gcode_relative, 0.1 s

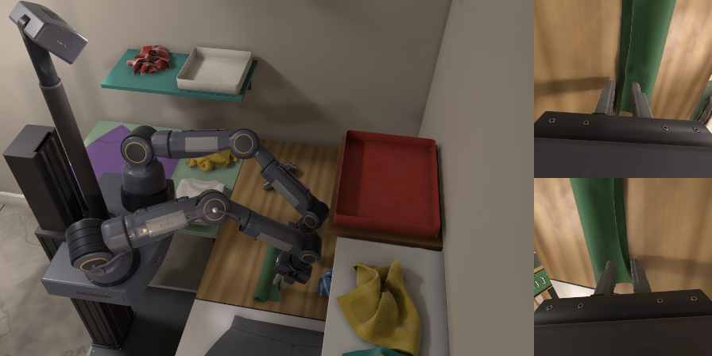R 547 -23 786, -40 2 -92, 92 -5 -40, 22. L 554 109 786, -39 2 -92, -92 5 39, 22. Base. Camera 681 -927 2154, -13 70 -70, 99 16 -2

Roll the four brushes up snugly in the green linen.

T1 G91 G1 X0.4 Y-0.1 Z4.4 A0.0 B-0.3 C0.4 S30.2
T2 G91 G1 X0.9 Y-0.5 Z4.2 A-0.1 B-0.6 C0.1 S30.4
